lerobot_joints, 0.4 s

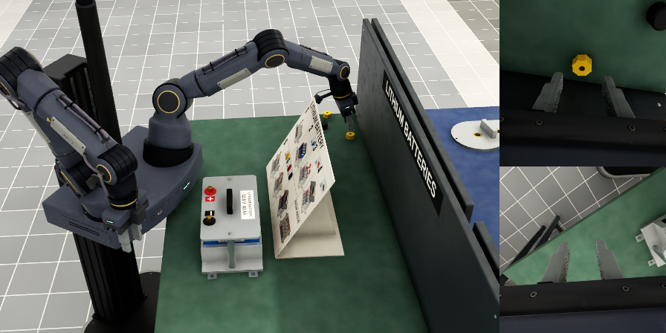R joints 23 -6 7 118 -21 64 -10, 304 -339 1095, 0 0 -100, -4 100 0, 33. L joints 19 55 -52 65 42 47 -33, 492 628 915, 21 15 -97, -58 82 0, 49. Torso joints 585. Base. Camera 1061 -1100 2071, -40 70 -60, 88 47 -3
{"right_j1.pos": 23.2, "right_j2.pos": -6.4, "right_j3.pos": 7.2, "right_j4.pos": 118.4, "right_j5.pos": -20.8, "right_j6.pos": 63.8, "right_j7.pos": -9.7, "right_grip.pos": 30, "left_j1.pos": 19.3, "left_j2.pos": 54.7, "left_j3.pos": -52.1, "left_j4.pos": 64.9, "left_j5.pos": 41.6, "left_j6.pos": 46.8, "left_j7.pos": -33.3, "left_grip.pos": 45, "t1.pos": 585.1, "forward.pos": 0.0, "left.pos": 0.0, "turn_left.pos": 0.0}

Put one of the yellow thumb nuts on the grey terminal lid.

{"right_j1.pos": 23.2, "right_j2.pos": -6.4, "right_j3.pos": 7.2, "right_j4.pos": 118.4, "right_j5.pos": -20.8, "right_j6.pos": 63.8, "right_j7.pos": -9.7, "right_grip.pos": 30, "left_j1.pos": 19.5, "left_j2.pos": 55.2, "left_j3.pos": -51.8, "left_j4.pos": 64.7, "left_j5.pos": 41.7, "left_j6.pos": 46.5, "left_j7.pos": -33.3, "left_grip.pos": 45, "t1.pos": 585.0, "forward.pos": 0.1, "left.pos": 0.1, "turn_left.pos": 0.0}
